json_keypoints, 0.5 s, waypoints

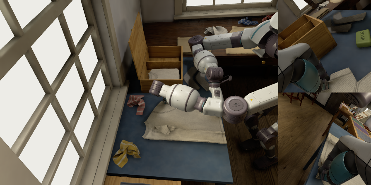R 528 21 24, 1 7 -100, 39 92 6, 0, tips 20 49 153, 27 61 154, 6 60 154. L 800 -188 34, -2 -2 -100, 53 85 -3, 0, tips 18 -45 153, 27 -60 154, 6 -62 154. Base. Camera 1153 883 1156, -12 -73 -67, -96 26 -11
{"right": {"points": [527.3, 12.9, 143.5, 524.5, 11.5, 23.1, 532.3, 30.0, 24.4], "thumb": [19.6, 48.8, 153.4], "index": [26.6, 60.8, 154.0], "middle": [5.6, 59.9, 154.3]}, "left": {"points": [802.1, -184.7, 153.7, 805.3, -179.2, 33.4, 794.7, -196.2, 34.0], "thumb": [17.7, -45.0, 153.3], "index": [26.8, -60.4, 153.9], "middle": [6.3, -61.9, 154.0]}, "base": [0.0, 0.0, 0.000]}

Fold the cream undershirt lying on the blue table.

{"right": {"points": [533.0, 26.0, 166.0, 528.1, 18.3, 45.9, 535.8, 36.8, 46.1], "thumb": [24.1, 76.3, 142.1], "index": [28.9, 43.3, 146.2], "middle": [6.7, 51.3, 149.7]}, "left": {"points": [816.0, -154.2, 206.8, 814.7, -157.3, 86.4, 805.3, -174.8, 88.6], "thumb": [23.9, -74.0, 142.7], "index": [29.0, -44.1, 146.8], "middle": [6.8, -54.0, 149.8]}, "base": [-0.1, 0.0, 0.000]}
